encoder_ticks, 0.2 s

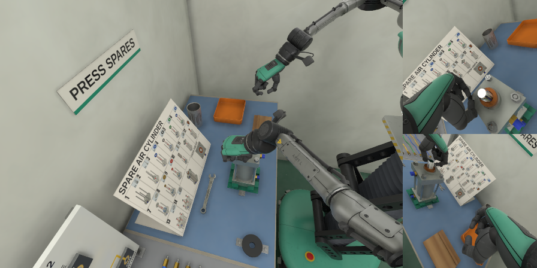R joints 115 75 -125 123 70 -43 31, 441 -227 230, -1 0 -100, 90 43 -1, 7, tips 18 31 107, 18 63 108, 7 44 74, -10 40 66, -21 39 59. L joints 95 41 -111 105 52 -49 64, 514 76 182, 1 0 -100, -95 32 -1, 1, tips 19 -34 106, 18 -57 108, 7 -43 70, -10 -40 63, -21 -39 57. Torso joints 360. Base. Camera 475 452 729, 25 -63 -74, -96 -26 -10
3358,2901,621,3449,2848,1558,2397,7,18,31,107,18,63,108,7,44,74,-10,40,66,-21,39,59,3124,2512,788,3243,2639,1492,2778,1,19,-34,106,18,-57,108,7,-43,70,-10,-40,63,-21,-39,57,360,0,0,2048

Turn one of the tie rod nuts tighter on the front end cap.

3358,2901,621,3448,2849,1559,2396,8,17,30,107,18,63,108,7,44,74,-10,40,66,-21,39,59,3133,2525,777,3221,2727,1580,2597,0,21,-58,90,23,-35,92,7,-43,68,-10,-40,61,-20,-40,55,360,0,0,2048
